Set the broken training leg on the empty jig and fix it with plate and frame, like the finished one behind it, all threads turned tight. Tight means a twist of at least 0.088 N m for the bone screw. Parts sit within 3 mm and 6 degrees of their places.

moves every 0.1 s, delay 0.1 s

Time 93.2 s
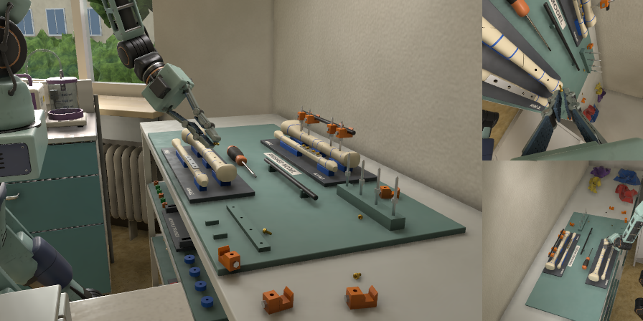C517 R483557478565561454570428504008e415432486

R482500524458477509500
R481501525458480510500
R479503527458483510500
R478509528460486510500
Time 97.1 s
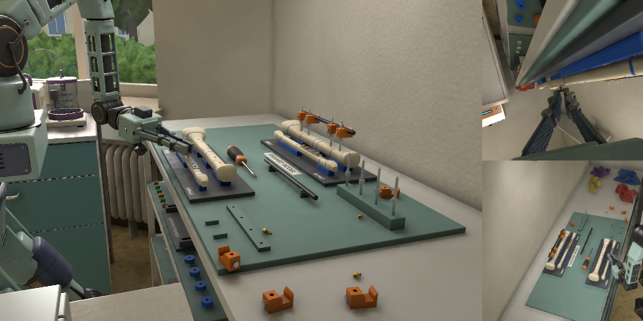C517 R466569498580521443558500582008e409467523

R499499500
R499500500
R499501500
R499501500
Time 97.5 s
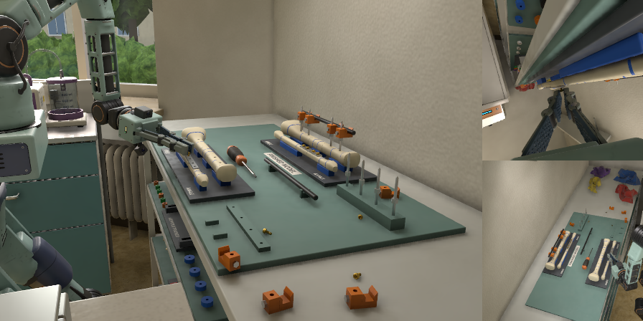C517 R466569498580521443558500581008e409467523

R499501499
hold
R500501499
R501501499
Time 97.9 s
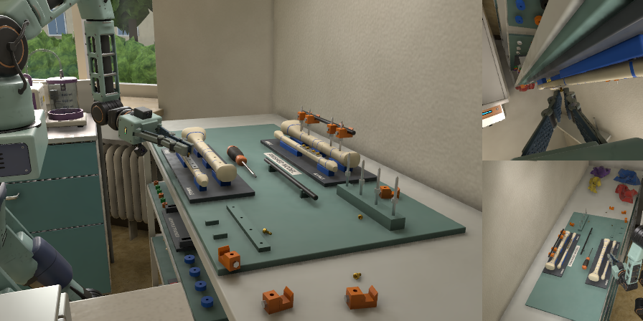C517 R466569498580521444558499582008e409468524

hold
hold
R501500500
R501500501
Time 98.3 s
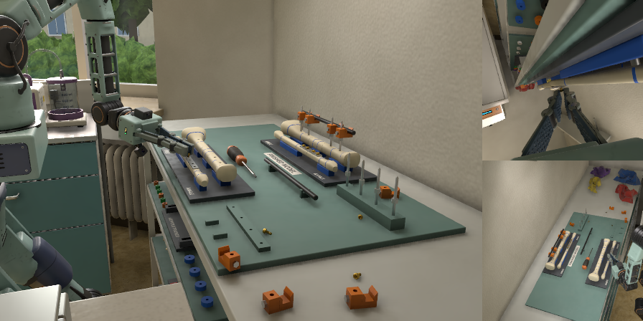C517 R466569498580521443558500582008e409468524

R500501501
hold
R499500500501500500500
hold
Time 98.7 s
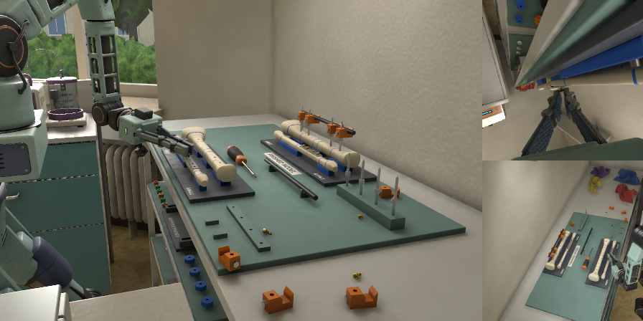C517 R466569498580521443558499581008e410468524

hold
R500501500500500500507
hold
hold
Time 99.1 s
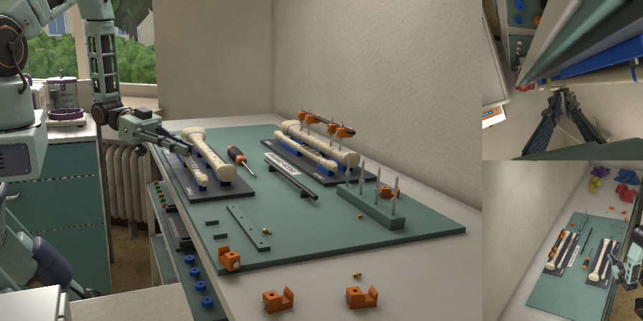C517 R466570498580521444558499581010e409468524

hold
hold
hold
R501490500
R504479498501500501518
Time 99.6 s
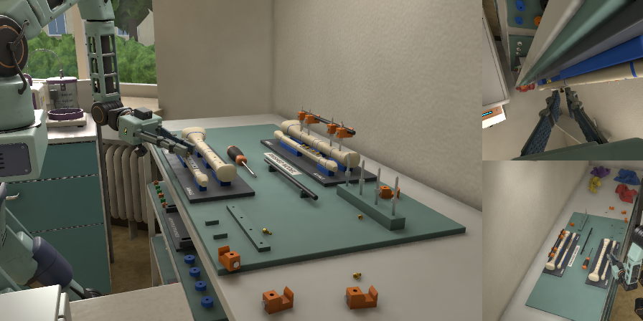C517 R466569498580521444558499581016e409468524

R517472488505499505500
R532472478510498511500
R542480468518497517500
R542491463524497521500
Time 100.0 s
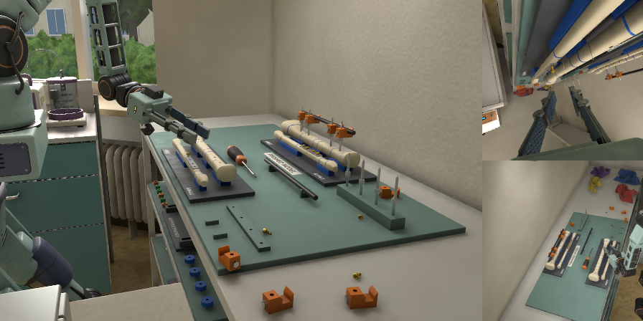C517 R477558491577537449556496583034e413451511

R536497464532503517500
R528499470539512510500
R520500477540521504500
R516500480540529501500
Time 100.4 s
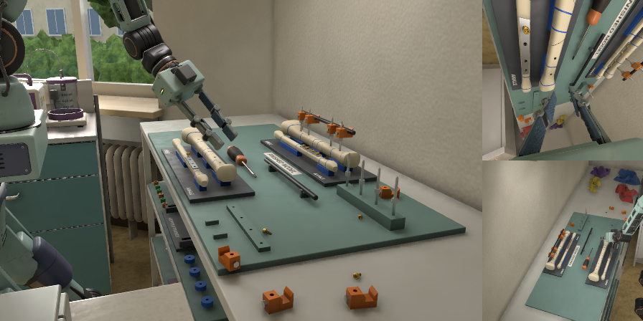C517 R492556477562573471567469567034e416428476

R513501483537533500500
R512501484535536501500
R511500484534539502500
R510500485532540502500
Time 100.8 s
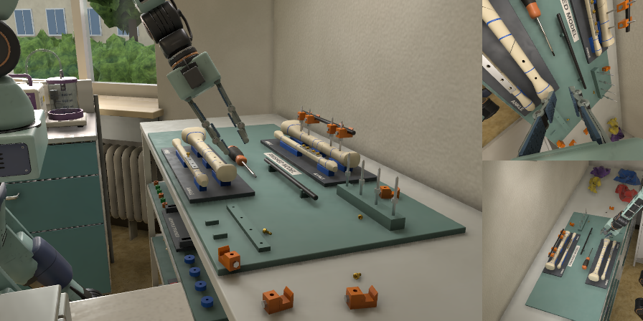C517 R498556469550586487586450501034e416424463

R509500486529540503500
R509500485528542504500
R508500484527543504500
R507500484526544505500
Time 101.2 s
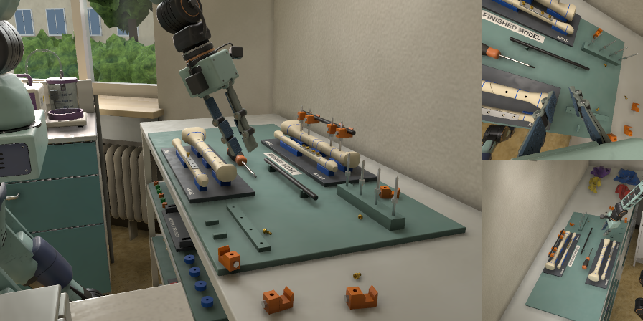C517 R502556462541591498566469432034e419424452

R506500485525545506500
R506501485523545506500
R506501485521546505500
R506500484520547505500
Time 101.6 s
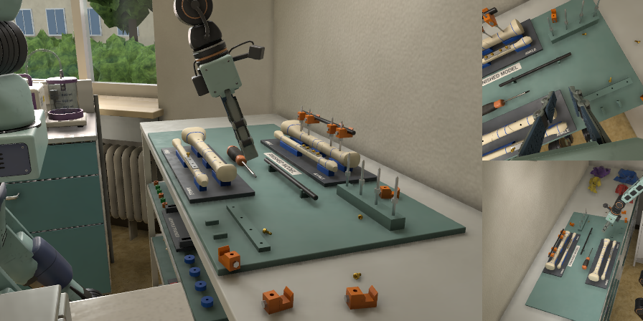C517 R505556455535594507507504400034e423425442

R505500483519548505500
R506500483517547504500
R505501484516547504500
R505500483516548504500
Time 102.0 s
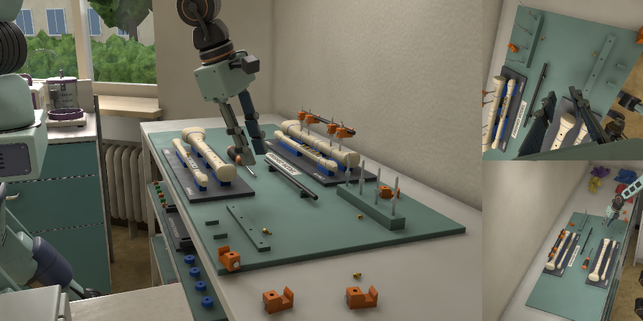C517 R508556448533594509439528426034e424426441

R505500482516548503500
R504500481517548503500
R504502480517547504500e505503497
R504503480517547504500
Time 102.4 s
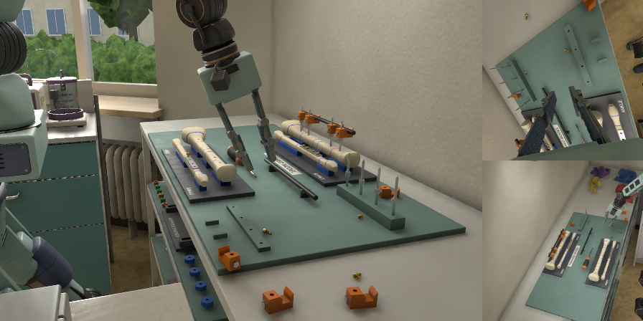C517 R510556440534594509406534494034e426427442

R504504478517548504500
R503504477517548504500
R504508475516548504500
R503513473516547504500
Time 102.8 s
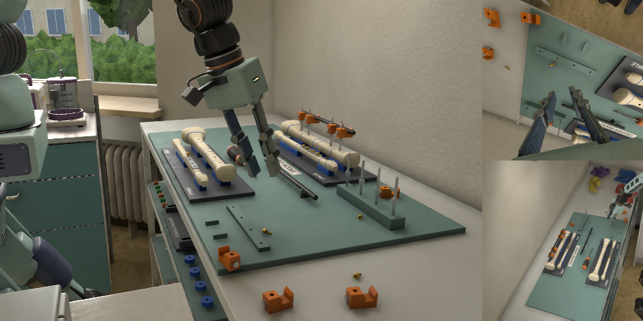C517 R512558430534594509427520566034e430428441

R502522474514541503500
R502528475511533502500
R501527484507520501500
R500520494503508500500
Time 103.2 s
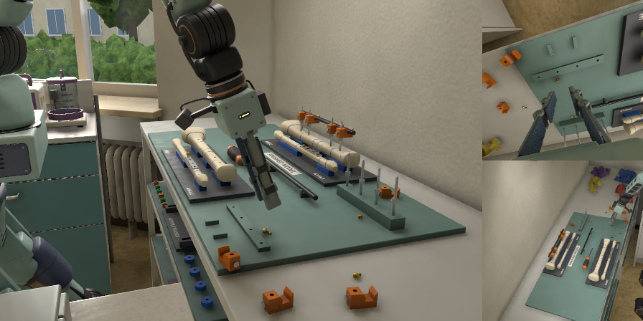C517 R513568419534594508475501597034e438434438

R499510498500502500500
hold
hold
hold
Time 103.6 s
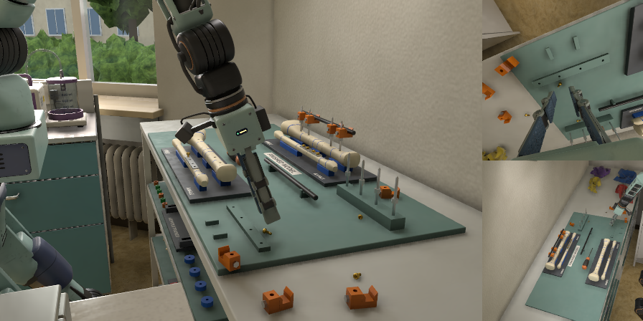C517 R513572418534594508478499598034e441437436

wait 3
R500501500500500500493
R500503500
R500505500
R500506500
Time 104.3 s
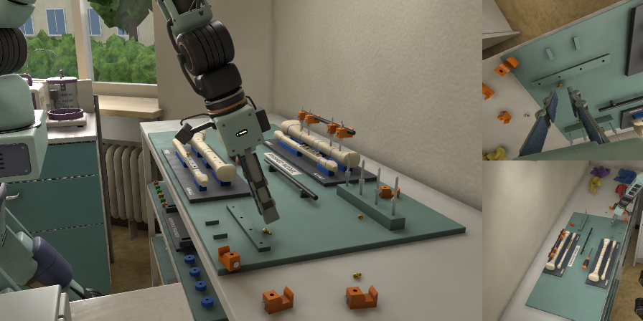C517 R513573418534594508478500597027e442437435

R500506500
R500506499
R500506499
R500505500
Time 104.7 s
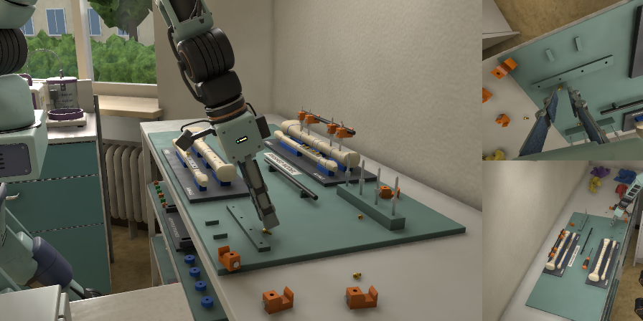C517 R513576418534594508478500597027e443438434

R501504500
R500504500
R500504500
R500504500
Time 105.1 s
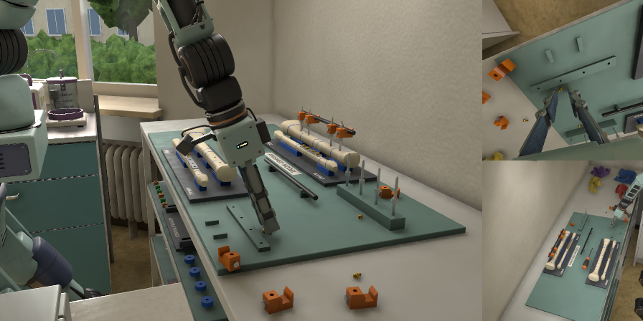C517 R513578418534594508478500597027e444439433

R500503500
R500502500
R500502500
hold
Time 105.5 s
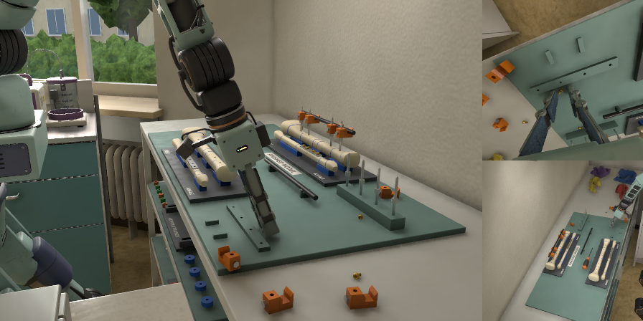C517 R513579418534594508478500598027e445440432

R500501500
R500501500
R500502500
R500500500
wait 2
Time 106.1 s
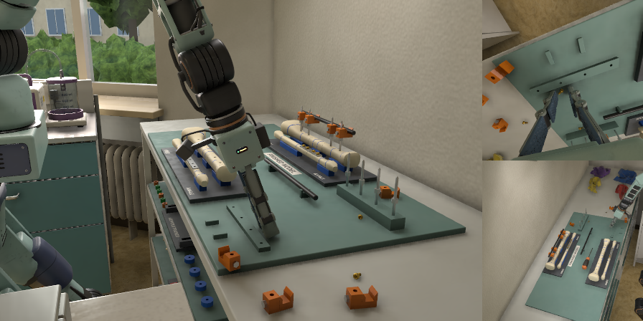C517 R513579418534594508478500598027e445440432

hold
hold
hold
R500500500500500500481
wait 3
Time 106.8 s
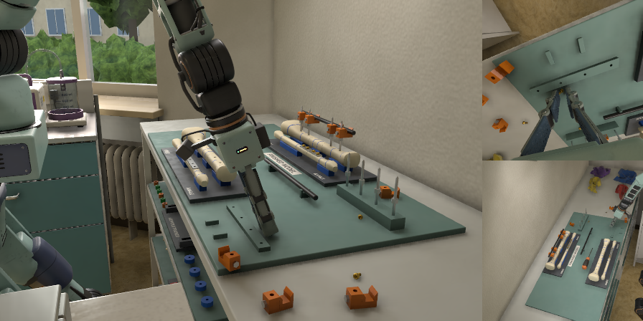C517 R513579418534594508478500598010e445440432

hold
hold
hold
hold
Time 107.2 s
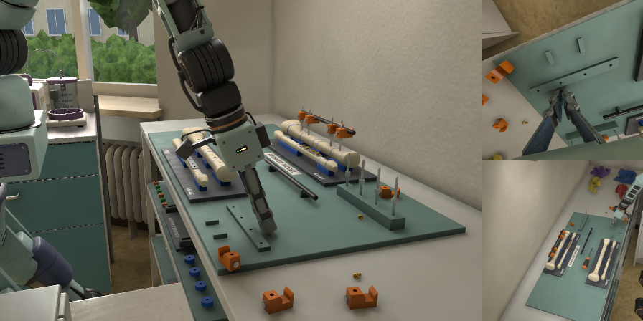C517 R513579418534594508478500598005e445440432

R500501500500500500521
hold
hold
R501500500
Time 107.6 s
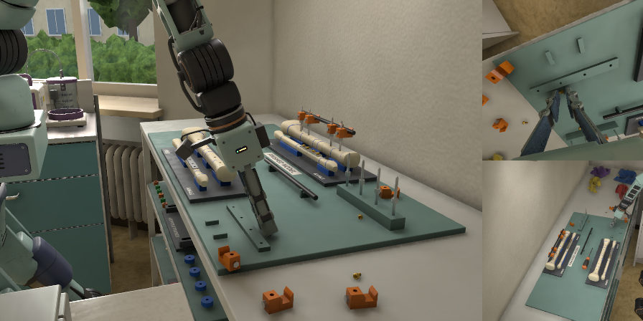C517 R513579418534594508478500597023e445440431

hold
hold
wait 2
R500492500
R500483500
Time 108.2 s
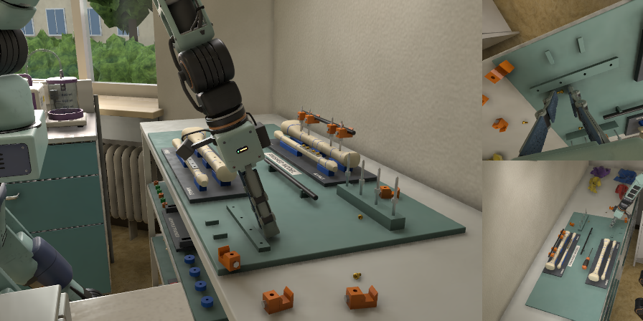C517 R513579418534594508478500598027e445440432

R499482501
R499487500
R500493500
hold
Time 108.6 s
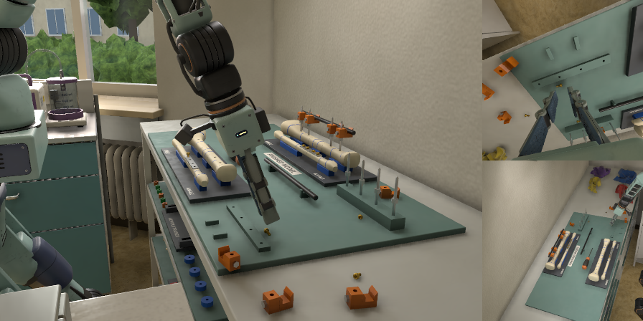C517 R513572418534594508478500597027e441437436

hold
hold
R500496500500500500507
R500493500
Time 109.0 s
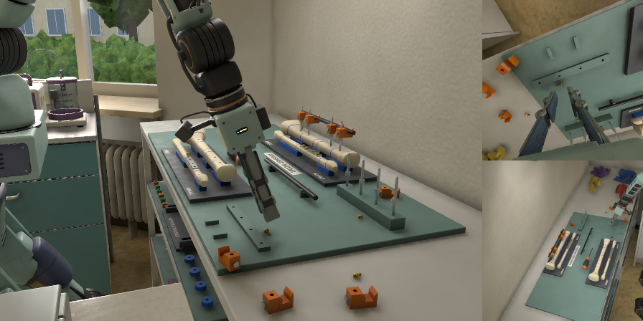C517 R513572418534594508478500598027e441436436

R500498500
R500505499
R500506499
R500502500
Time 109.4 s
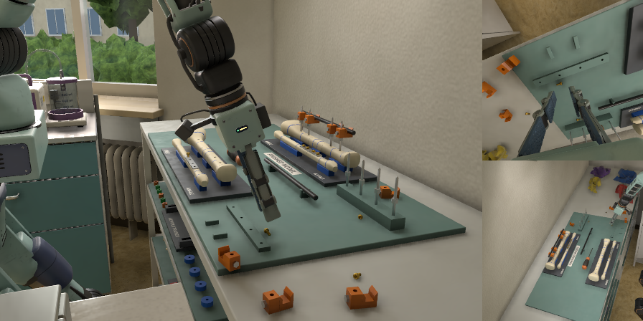C517 R513572418534594508478500598034e441436436

hold
hold
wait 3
R500501500499499502490
R501504500498497507500
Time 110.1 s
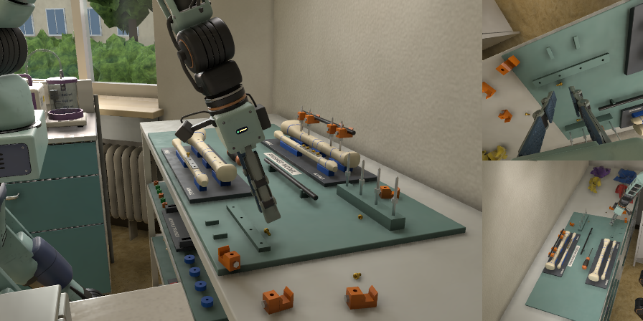C517 R513572418534594508478500597034e441436436

R502505499497495510500
R501506499497495511500
R500505498496495510500
R501506499496495510500
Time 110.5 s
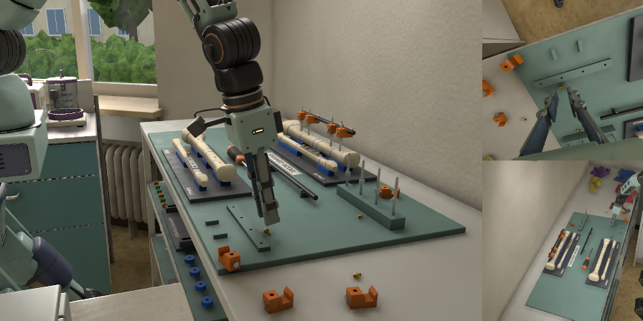C517 R513574418519598506471500596024e447441443

R501506499496495511500
R501506499497495511500
R501505499497495509500
R500504499
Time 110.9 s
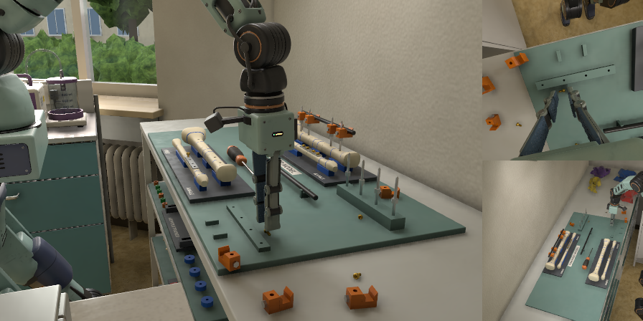C517 R514576417503600501463500593024e454448450

R500504500
R500504499500500500500
R500505500
R500504501
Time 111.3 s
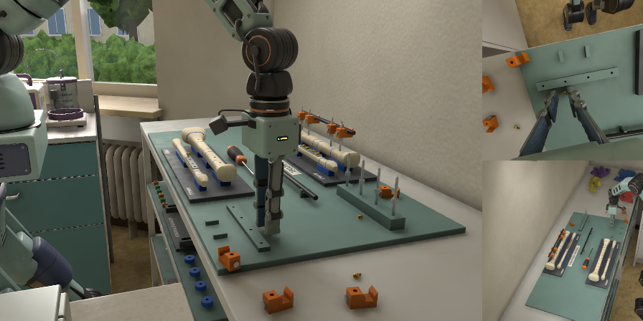C517 R514578417501600500462500592024e456450451

R500504500
hold
R500502500
hold
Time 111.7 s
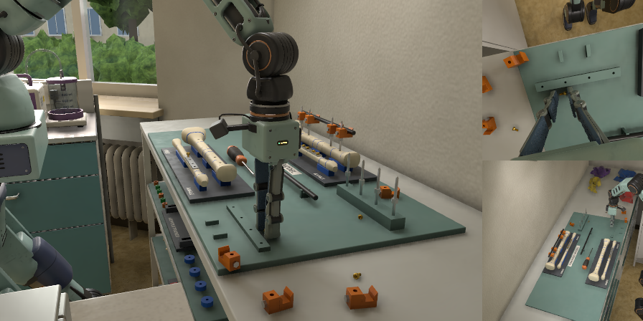C517 R514580417501600500462500592024e457451451

R500502500
hold
R500501500
R500500500
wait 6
R500500500500500500489
hold
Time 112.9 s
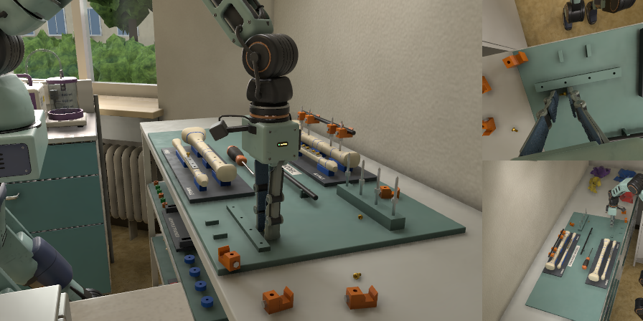C517 R514580417501600500462500592024e457452451

hold
hold
hold
hold
R500491501
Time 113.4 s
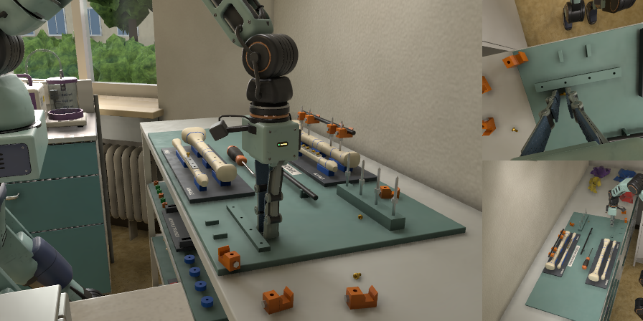C517 R514580417501600500462500592016e457452451

R499483505500499500500
R496481520500494500500
R494484536500487500500
R491490549500480500500
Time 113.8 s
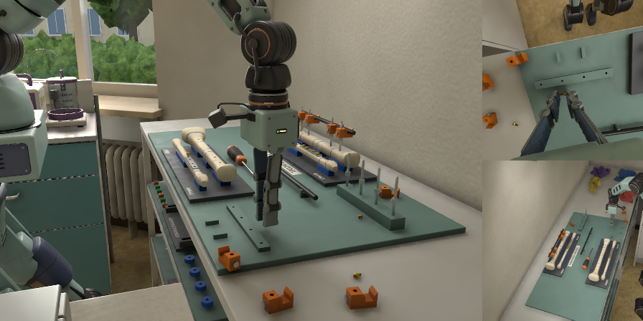C517 R513575421501600500459500591016e454448453

R490496553500477501500
R491502549500479501500
R493505542500483500500
R495508528500490500500
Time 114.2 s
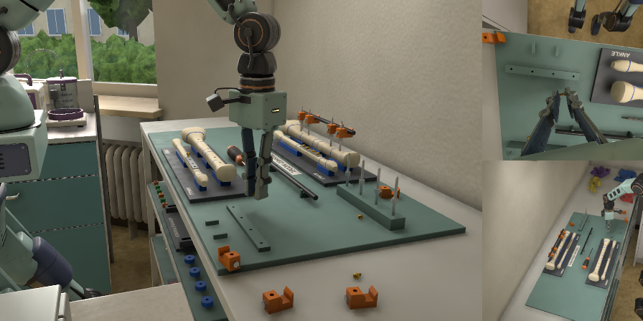C517 R509572443501600500433500574016e447442461

R497508515501495500500
R499506506
hold
hold
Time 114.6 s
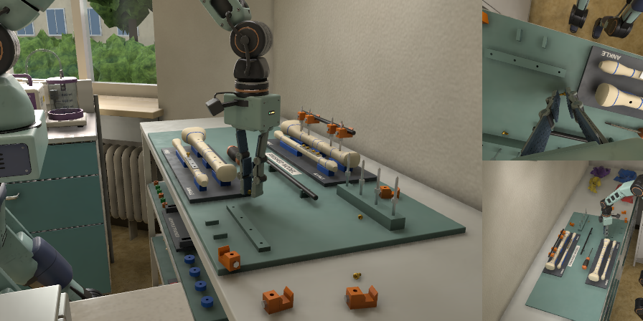C517 R507575451501600501425500566016e447443464

hold
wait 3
R500501500
R500503500
R500505500
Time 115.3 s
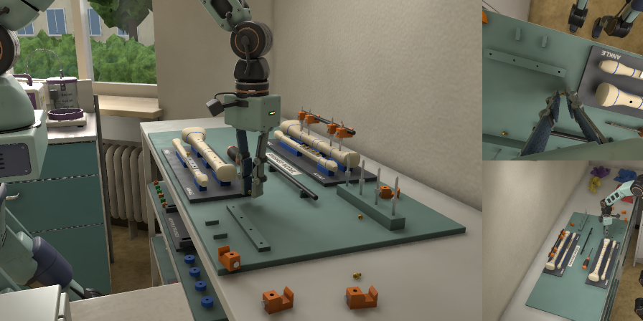C517 R507575451501600501425500566016e447443464

R500505500
R500505500
R500504500
R500504500
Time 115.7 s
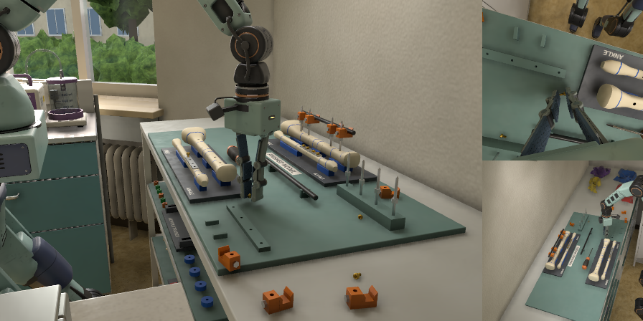C517 R507578451501600501425500567016e448444464

R500505500
R500504500
R500503500
hold
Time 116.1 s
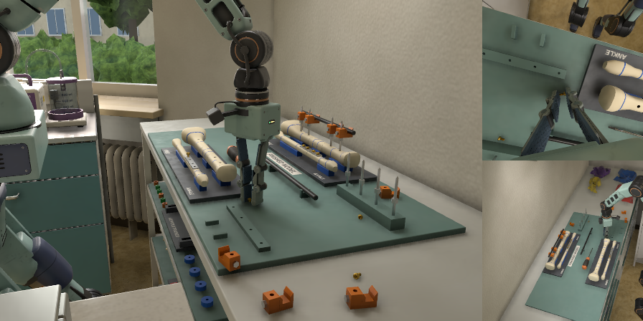C517 R507579451501600501425500566016e449445464

R500501500
R500502500
hold
R500501500
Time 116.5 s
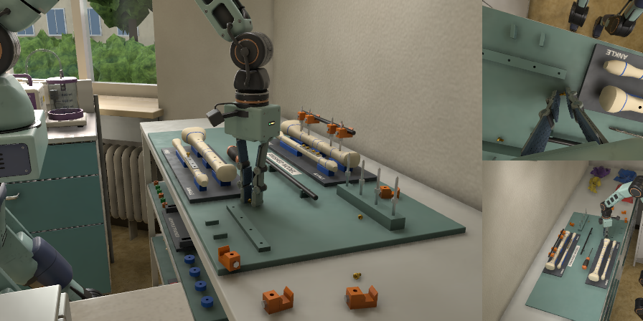C517 R507580451501600501425500566016e449445464

R500500500
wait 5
R500500500500500500507
hold
hold
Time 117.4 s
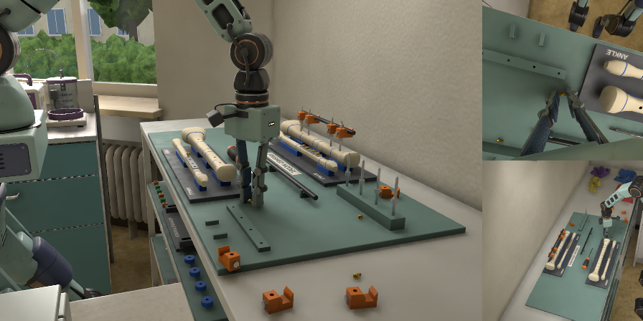C517 R507580451501600501425500566022e449445464

hold
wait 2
R500491500500499500500
R499483501500495500511
R498483502500479500500
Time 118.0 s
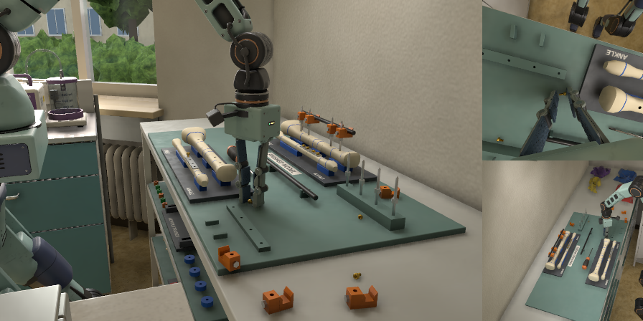C517 R507579451501600501425500566023e449445464

R498488502499463500500
R498493502499455500500
R497495502500451500500
R497497502500450501500
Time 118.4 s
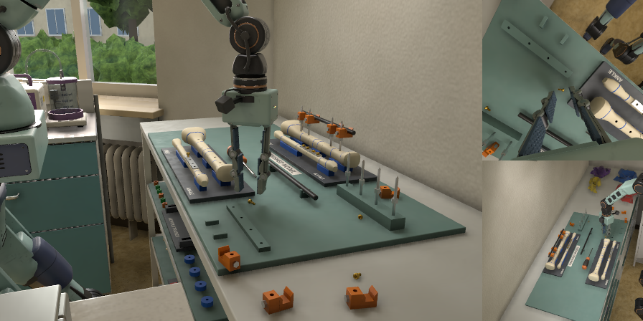C517 R506573452501600500403501524034e445440460

R498497502500450501500
R498498502500453500500
R498500502500458500500
R498502502500469500500
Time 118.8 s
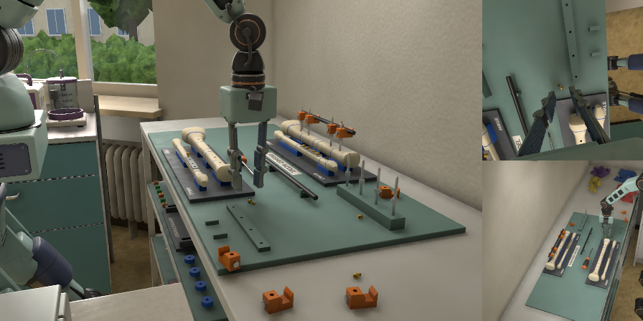C517 R505572453501600500412500452034e444438454

R498504502501480501500
R499502501501491501500
R500501500500498500500
hold
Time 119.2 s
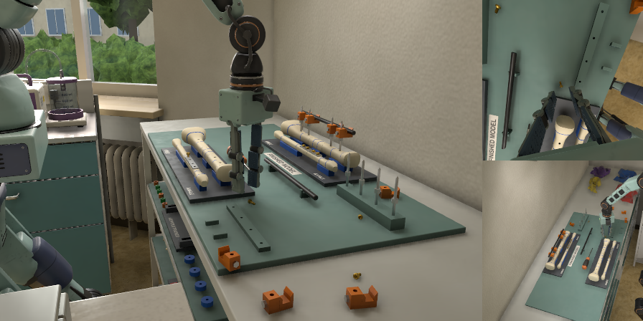C517 R505573453500600500433500426034e444439451

hold
R500500499500500500500
hold
hold
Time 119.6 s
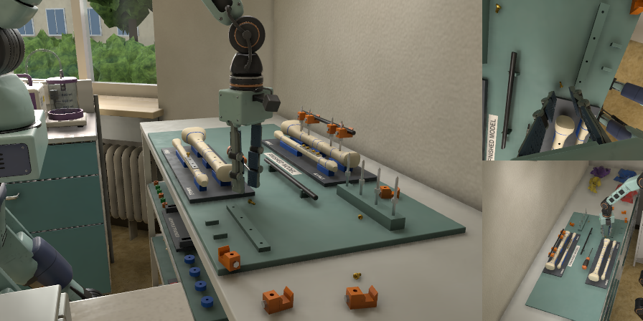C517 R504573453500600500433500425034e444439451

hold
R500501500500500500483
R500503500500499500500
R500505500500498500500
R500506500500498500500
